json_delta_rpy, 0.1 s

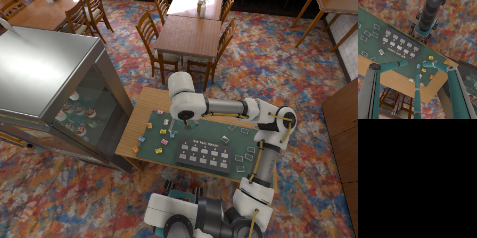R 356 67 464, 0 0 -100, 0 100 0, 45, tips 0 -38 200, 21 12 200, -21 12 200. Base. Camera 49 -2 1127, 47 12 -88, 23 -97 -1

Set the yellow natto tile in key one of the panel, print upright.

{"arm": {"position": {"x": -0.1, "y": 0.5, "z": 0.1}}, "base": {"forward": 2.4, "left": 28.6, "turn_left": -0.1}}
